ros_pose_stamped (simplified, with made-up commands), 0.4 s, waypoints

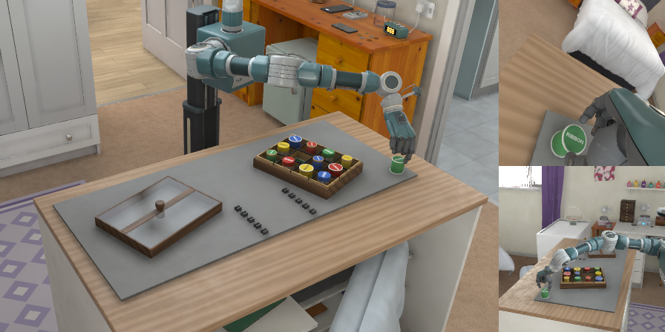R 750 24 1014, 0 0 -100, 88 -47 0, 28, tips 15 18 124, 15 77 126, 6 44 74, -10 40 65, -21 39 59. Base. Camera 1402 -1500 1913, -54 66 -52, 75 66 4
pose: {position: {x: 0.7503, y: 0.0236, z: 1.0139}, orientation: {x: 0.857, y: 0.516, z: 0.000, w: 0.002}}
gripper: {position: 0.0278}
thumb: {thumb_x: 0.0152, thumb_y: 0.0176, thumb_z: 0.1242}
index: {index_x: 0.0155, index_y: 0.0773, index_z: 0.1257}
middle: {middle_x: 0.0063, middle_y: 0.0436, middle_z: 0.0738}
ring: {ring_x: -0.0101, ring_y: 0.0403, ring_z: 0.0652}
little: {little_x: -0.0211, little_y: 0.0392, little_z: 0.0592}
base: {forward: 0.0000, left: 0.0000, turn_left: 0.000}

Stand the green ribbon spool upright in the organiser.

pose: {position: {x: 0.7503, y: 0.0236, z: 0.9979}, orientation: {x: 0.855, y: 0.519, z: -0.002, w: 0.001}}
gripper: {position: 0.0330}
thumb: {thumb_x: 0.0149, thumb_y: 0.0135, thumb_z: 0.1242}
index: {index_x: 0.0150, index_y: 0.0794, index_z: 0.1256}
middle: {middle_x: 0.0066, middle_y: 0.0436, middle_z: 0.0744}
ring: {ring_x: -0.0101, ring_y: 0.0403, ring_z: 0.0668}
little: {little_x: -0.0214, little_y: 0.0393, little_z: 0.0599}
